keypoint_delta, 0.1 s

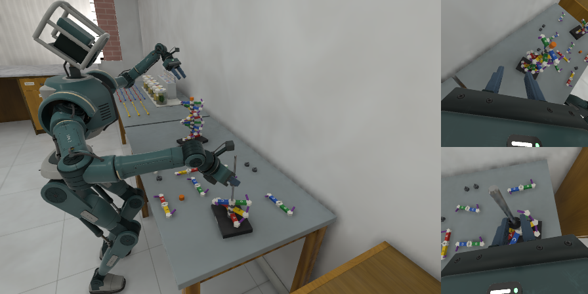R 63 468 656, 60 69 40, 56 0 -83, 24. L -230 297 1494, 63 70 -34, -48 0 -88, 44. Base. Camera 1429, 2 46 89, 100 -4 0

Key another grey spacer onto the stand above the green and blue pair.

R500541500506500491494500508 L500500500 B500500500
